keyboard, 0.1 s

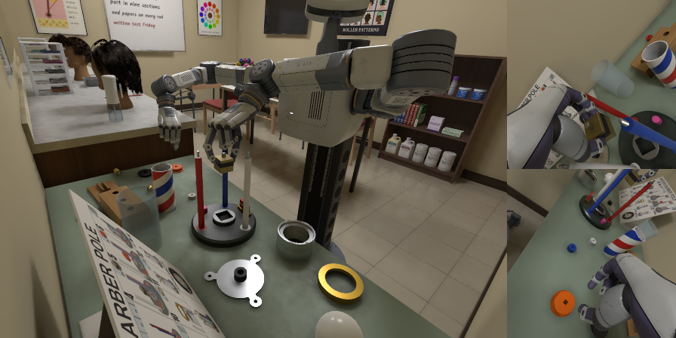R -283 364 930, -7 100 -3, 45 0 -89, 15, tips 15 25 124, 16 68 125, 6 43 74, -10 40 66, -22 39 59. L -62 259 590, -2 98 -22, 83 14 54, 31, tips 16 -23 124, 23 -69 125, 6 -70 125, -10 -43 56, -22 -42 51. Base. Camera 470, 2 44 90, 100 -5 0

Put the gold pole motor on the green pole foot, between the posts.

L> f17 x15
